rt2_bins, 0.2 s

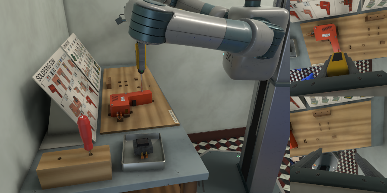R 555 -206 220, 0 0 -100, 0 -100 0, 128. L 517 124 188, 1 0 -100, 29 -96 0, 42. Base. Camera 367 1041 475, 13 -89 -43, -99 -13 -3

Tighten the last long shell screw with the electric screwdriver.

0 128 128 128 128 128 128 0 128 129 129 128 128 128 191 128 128 128
